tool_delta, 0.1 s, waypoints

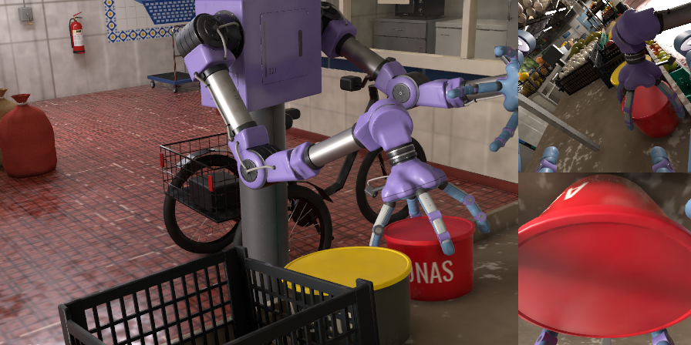R 341 554 1242, 31 89 -34, 95 -30 8, 195, tips 0 -127 167, 120 0 173, 0 104 179, -104 0 179. L 524 301 1448, -72 7 -69, -69 -2 72, 195, tips 0 110 179, 110 0 179, 0 -110 179, -110 0 179. Camera 1488, -1 30 95, 100 4 0

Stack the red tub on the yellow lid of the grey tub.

R500501500500500500500t500500500i500500500m500484500r516500500 L500500500
